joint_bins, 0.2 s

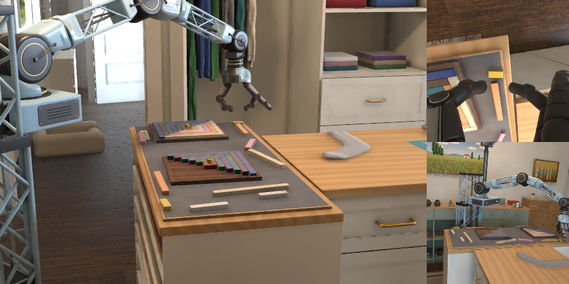R joints -3 69 -18 47 15 63 41, 984 -81 71, 4 -6 -100, 63 -77 7, 41, tips 0 -33 158, 30 119 162, 0 31 160, -30 123 159. Torso joints 598. Base. Camera -917 -1480 575, 75 60 -26, 63 -78 0

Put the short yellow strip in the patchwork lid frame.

127 132 128 129 128 122 131 68 128 128 128 128 128 128 128 128 128 128 128 128 128 128 128 128
